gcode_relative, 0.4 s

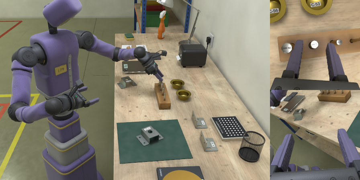R 357 -66 1109, -3 98 -18, 95 -3 -31, 68. L 389 390 1021, 56 36 -75, 54 -84 0, 36. Camera 1109 -645 1699, -56 64 -52, 75 66 1

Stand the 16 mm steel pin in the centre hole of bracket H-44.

T1 G91 G1 X-0.3 Y-0.1 Z0.1
T2 G91 G1 X9.0 Y4.7 Z-28.3 A0.0 B0.1 C0.5 S35.6
